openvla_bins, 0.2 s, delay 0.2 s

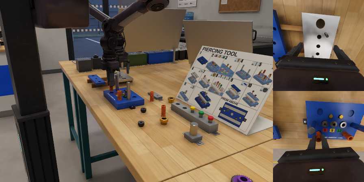R -133 -40 1101, 1 95 33, 55 27 -79, 18. L -113 -121 1408, 1 94 33, 90 -15 41, 110. Base. Camera 403, -1 -94 -33

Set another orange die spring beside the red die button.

128 128 128 128 128 128 17 128 128 127 128 128 128 255 128 128 128
